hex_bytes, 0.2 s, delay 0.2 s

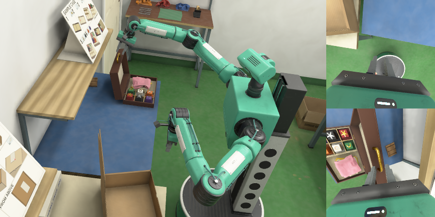R -148 946 1776, -34 94 2, -94 -34 5, 28. L 162 1079 1101, -11 99 1, 6 -1 100, 22. Base. Camera 2007, 8 61 79, 99 -13 0

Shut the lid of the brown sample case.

80480187A800800800CDA800800800800800800CD9800800800
